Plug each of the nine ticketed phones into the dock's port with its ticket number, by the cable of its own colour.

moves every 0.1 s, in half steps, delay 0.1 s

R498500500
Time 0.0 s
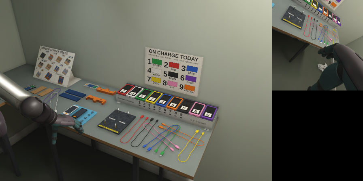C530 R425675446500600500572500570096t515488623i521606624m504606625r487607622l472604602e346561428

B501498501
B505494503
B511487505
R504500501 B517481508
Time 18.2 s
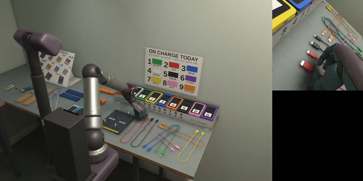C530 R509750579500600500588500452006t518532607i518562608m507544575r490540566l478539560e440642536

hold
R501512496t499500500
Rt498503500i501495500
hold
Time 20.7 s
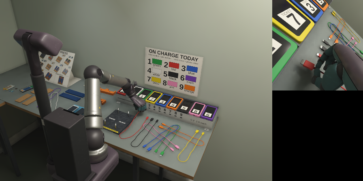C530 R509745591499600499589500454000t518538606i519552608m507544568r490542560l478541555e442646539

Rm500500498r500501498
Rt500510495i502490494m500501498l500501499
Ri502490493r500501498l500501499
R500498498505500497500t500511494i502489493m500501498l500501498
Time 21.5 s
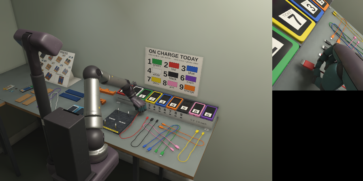C530 R509745592504600507589500454000t518538607i519552609m507545563r490543557l478542551e439645538

hold
hold
hold
R500498498
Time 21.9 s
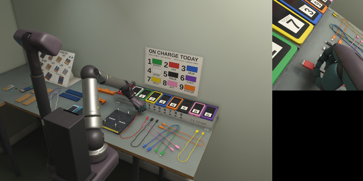C530 R509744593507599512589500454000t518538607i519552609m507545563r489543556l478542551e438644537

hold
R502498500
R505498507504502503500
R512498514503504505500
R513498517
R513498517502502502500
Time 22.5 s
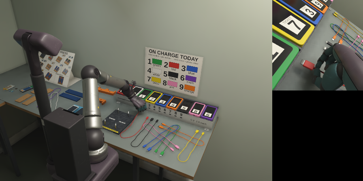C530 R510744595505599513588501453000t518538607i519552609m507545563r489543556l478542551e439645538

R508498514
R506498511
R504498509t501512493i503488492m500500499
Rt501515491i503486489
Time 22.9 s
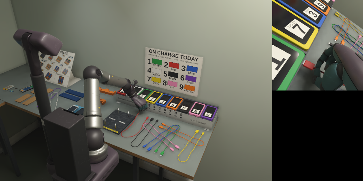C530 R511744597505599513588502452000t518538607i519552609m507545563r489543556l478542551e440646539

Rt502517490i504484488
Rt502519488i504482486
Rt503521486i505480484
Rt503522484i505479482
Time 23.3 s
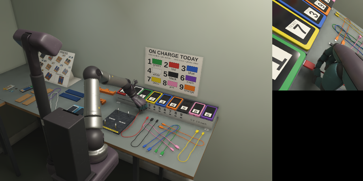C530 R511744597505599513588502452000t518538607i519552609m507545563r489543556l478542551e440646539

R505500505
R507502507
R508502512
R510500514
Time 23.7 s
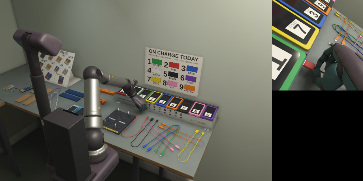C530 R512745597505599513588502452000t518539607i519552609m507545563r489543556l478542551e441647540

R509498516
R511496518
R509498516
R508496512
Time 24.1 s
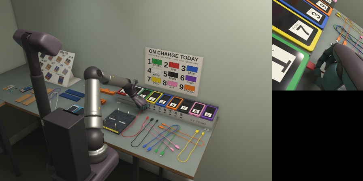C530 R512745599505599513588502452000t516539606i519552609m507545562r489543556l478542551e441648541

R506496509
R504498503
R502498498
hold
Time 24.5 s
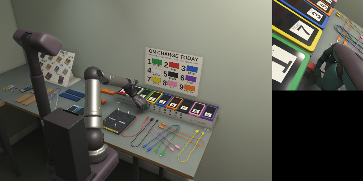C530 R512745599505599514588502452000t516539606i519552609m507545562r489543556l478542551e441648540

hold
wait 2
R502498500t504516489i504485487m499499503r500499502l500499501
Rt502504497i501498495m499498507r500499503l501499503
Rt501494501i499508498m500499506r501498508l501498507
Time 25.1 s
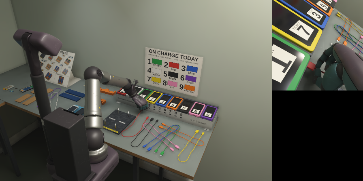C530 R512745599505599514588502452000t516539606i519552609m507545563r489543556l478542551e441648540

Rt501492502i499510499m500500508l501499504
Rt501492501i499510501
Ri499505501m500499503r500499503l500500502
Rt501499499i500500501m500500502
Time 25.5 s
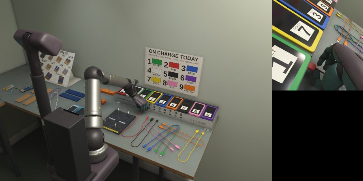C530 R513745599505599514588502452007t517531607i518563608m506544573r490541564l479540557e441648540

Rt500501499m500500501
Rt500501500l500500501
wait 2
Rl501499501
R500492498491500503500
R501482496485500505500
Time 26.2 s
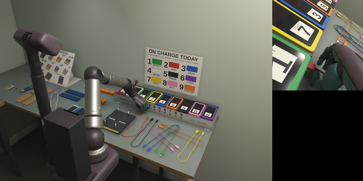C530 R513745599505599513588502452006t518532607i518562608m506543574r490540566l479539560e441648540

R504470491478500508500
R508464477480498509500
R516470448485492505500
R523484419493488503500
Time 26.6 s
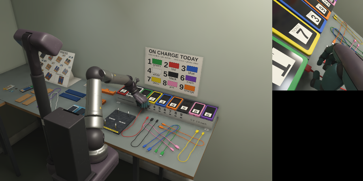C530 R513741597501600502588500453006t518532607i518562608m506543574r490540566l479539560e444648541

R528496401498486502500e505446448
R528504403500486500500
R522514423500490500500
R517520442
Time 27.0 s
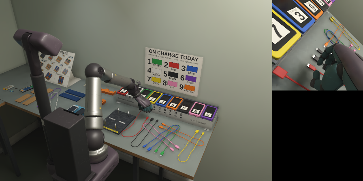C530 R517740581500600500592500460006t518532607i518562608m506543574r490540566l479539560e445640533

R510518467
R505508483
R501502494
hold
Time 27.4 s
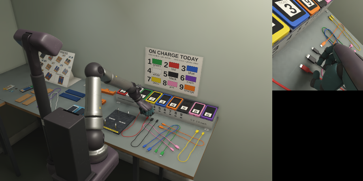C530 R519743576500600500592500461006t518532607i518562608m506543574r490540566l479539560e445638531

hold
R496518497500502500500
R492534499500506500500
R492546499
R496544497
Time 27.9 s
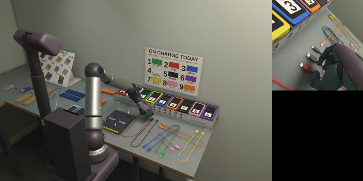C530 R518746576500600500591500459006t518532607i518562608m506543574r490540566l479539560e444640534

R503532496
R507522493
R507510495
R505510495i500501500
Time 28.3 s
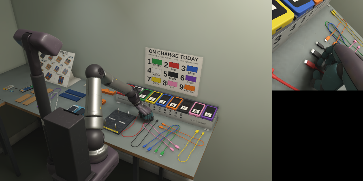C530 R518751576500600500591500459005t518532607i518561608m506543574r490540566l479539560e445642536

Rt500505500i500496501
Ri500497501
Ri500497502
Rt499502500i500496501
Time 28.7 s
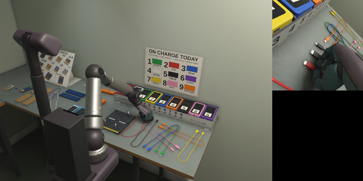C530 R519751576501600500591499458000t518536607i519557607m506543574r490540566l479539560e445643536

hold
Rt500502499i501496500
Rt500503500i500495500
Rt500504500
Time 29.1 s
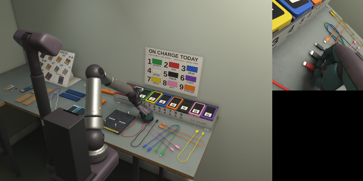C530 R519751575501600500591499458000t517538606i519555608m506543574r490540566l479539560e445643536

Rt500504500i500497500
Rt500501499i500499499
Rt501501499i501498499m500500498r500500498l500500498
Ri500498499m500500497r500500497l500500497
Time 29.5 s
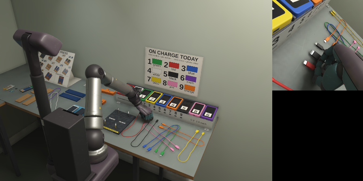C530 R519751576501600500591499458000t517540606i519552607m506543574r490540566l479539560e445643536

Rm500500497r500500497
Rt501506497i501496498m500500497r500500498l500501498
Rt501510495i501493496m500500497r500501498
Rt501507497i501496498l500501499
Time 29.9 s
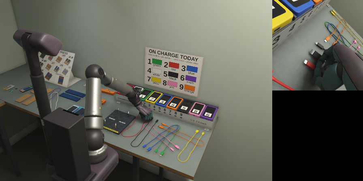C530 R519751576501600500591499458000t518540606i520551606m507543571r490540563l479539557e445643536

Rt501505498i499497499
Ri498496499
Rt502505498
Rt502506498i501494498
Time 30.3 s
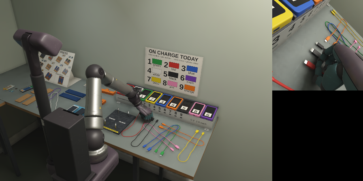C530 R519751576500600500591500458000t517541605i519551606m507543569r490541562l479540556e445643536

Rt502507497
Ri501493497r499500499
Rt501508496l500500499
Rt501509496i500493497
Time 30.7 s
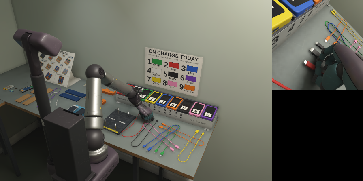C530 R519751575500600500591500458000t518541605i521551606m507543569r490541562l479540556e445643536

Ri500492496r500501499
R492504497t502510495m500501499
R483504493i502491495
R475504491t503511494i502490495r500500499l501500499
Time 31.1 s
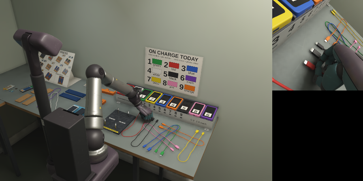C530 R519751575500600500591500458000t517541605i519551606m507544568r490541560l478540555e445642536

R474502489i502490494m500500499
R481502492t502508495i501493496m500500501r500500501l501500500
R489500494t501500499i500502499m500500502r500500502l500499502
Rt500492502i498509501m500500506r500500504l501498503
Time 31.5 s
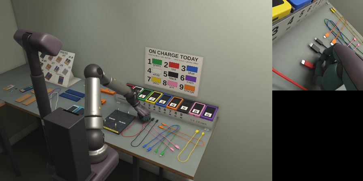C530 R515752574500600500591500459000t518541605i522550606m507544568r490541560l479540554e442641535

Rt500491503i496511502l501498503
Rt500493501i497510502m500500504r500500502l500500502
Ri497508502r500500502l500500501
Rl500500501
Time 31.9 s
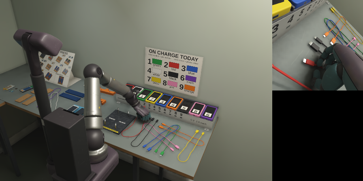C530 R514752574500600500591500459004t517533607i518560607m507544574r490541564l479538558e442641535

Ri498505502l500500501
Rr500499501
Rl500501501
hold
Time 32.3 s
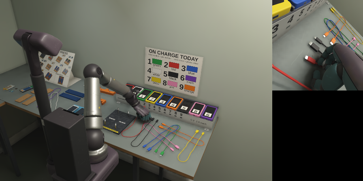C530 R514752574500600500591500459006t517533606i518563607m507544574r490541565l479538559e442641535

R503500496i498502502
R503488496
R503472496
R500456498i498501501
R500446498i500498499
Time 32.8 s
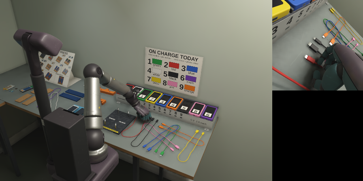C530 R515749574500600500591500459007t517532606i517565609m507544574r490540566l478539560e442639533

R500456498i500497499
hold
Ri500498499
hold
